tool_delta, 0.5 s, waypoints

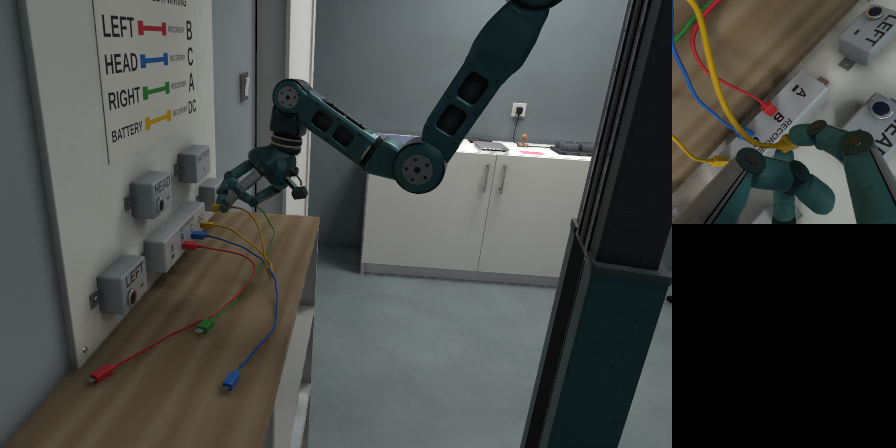R -190 313 913, -70 66 -26, -62 -75 -24, 22, tips 0 29 105, 12 7 149, -12 7 149. Base. Camera 455, 2 35 94, 100 -6 0

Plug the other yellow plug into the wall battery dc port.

R401499477501469529486t500500500i486492491m514492491 B500500500
